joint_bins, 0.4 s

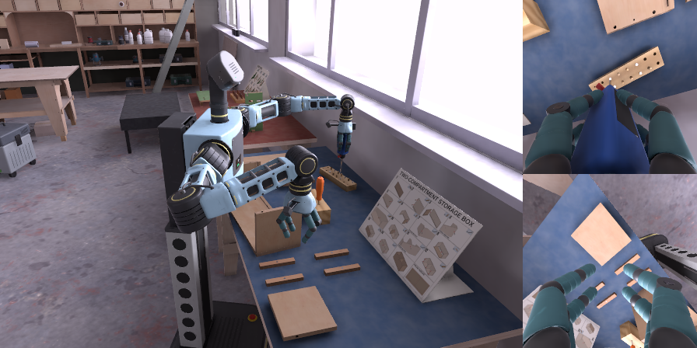R joints 136 90 -118 121 -81 106 52, 363 -381 1121, 0 0 -100, -94 34 0, 36, tips 19 -26 130, 19 26 131, -19 25 131, -19 -26 131. L joints 93 60 -88 63 -90 94 96, 538 471 1056, 0 0 -100, -6 100 0, 15, tips 20 15 128, 19 -16 130, -19 -18 130, -19 18 130. Torso joints 759. Base. Camera 386 -1287 1735, -13 89 -43, 99 14 -1

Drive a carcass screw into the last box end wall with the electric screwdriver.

128 128 128 128 128 128 128 82 128 128 128 128 128 128 128 128 128 128 128 128 128 128 128 128 128 128 128 1 128 128 128 128 128 127 128 128 128 129 128 128 128 128 128 128
